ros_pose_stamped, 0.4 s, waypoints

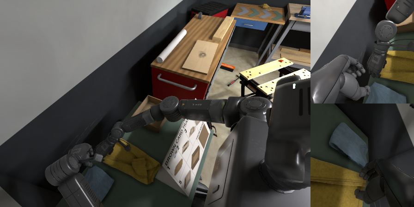R 597 38 827, 22 2 -97, 30 95 9, 34, tips 15 22 124, 21 71 125, 4 71 125, -13 72 122, -28 74 109. L 564 112 1013, 0 0 -100, -69 73 0, 35, tips 15 -22 125, 21 -72 125, 4 -72 125, -12 -73 122, -28 -75 109. Base. Camera 170 188 1689, 31 -57 -76, -89 -46 -2
right_pose: {position: {x: 0.5971, y: 0.0376, z: 0.8272}, orientation: {x: 0.154, y: 0.982, z: 0.028, w: 0.110}}
right_gripper: {position: 0.0335}
right_thumb: {thumb_x: 0.0146, thumb_y: 0.0224, thumb_z: 0.1243}
right_index: {index_x: 0.0209, index_y: 0.0710, index_z: 0.1251}
right_middle: {middle_x: 0.0038, middle_y: 0.0709, middle_z: 0.1254}
right_ring: {ring_x: -0.0130, ring_y: 0.0720, ring_z: 0.1218}
right_little: {little_x: -0.0276, little_y: 0.0736, little_z: 0.1095}
left_pose: {position: {x: 0.5643, y: 0.1125, z: 1.0133}, orientation: {x: -0.370, y: 0.929, z: 0.000, w: 0.001}}
left_gripper: {position: 0.0352}
left_thumb: {thumb_x: 0.0147, thumb_y: -0.0217, thumb_z: 0.1248}
left_index: {index_x: 0.0210, index_y: -0.0720, index_z: 0.1252}
left_middle: {middle_x: 0.0041, middle_y: -0.0718, middle_z: 0.1251}
left_ring: {ring_x: -0.0123, ring_y: -0.0730, ring_z: 0.1219}
left_little: {little_x: -0.0275, little_y: -0.0745, little_z: 0.1094}
base: {forward: 0.0000, left: 0.0000, turn_left: 0.000}

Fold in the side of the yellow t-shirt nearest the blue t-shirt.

right_pose: {position: {x: 0.5974, y: 0.0368, z: 0.8197}, orientation: {x: 0.158, y: 0.981, z: 0.027, w: 0.109}}
right_gripper: {position: 0.0338}
right_thumb: {thumb_x: 0.0147, thumb_y: 0.0222, thumb_z: 0.1243}
right_index: {index_x: 0.0209, index_y: 0.0711, index_z: 0.1250}
right_middle: {middle_x: 0.0038, middle_y: 0.0706, middle_z: 0.1254}
right_little: {little_x: -0.0276, little_y: 0.0738, little_z: 0.1095}
left_pose: {position: {x: 0.5643, y: 0.1127, z: 1.0132}, orientation: {x: -0.370, y: 0.929, z: 0.001, w: 0.001}}
left_gripper: {position: 0.0351}
left_thumb: {thumb_x: 0.0145, thumb_y: -0.0218, thumb_z: 0.1249}
left_index: {index_x: 0.0210, index_y: -0.0722, index_z: 0.1252}
left_ring: {ring_x: -0.0123, ring_y: -0.0729, ring_z: 0.1219}
left_little: {little_x: -0.0276, little_y: -0.0742, little_z: 0.1094}
base: {forward: 0.0002, left: -0.0002, turn_left: 0.000}
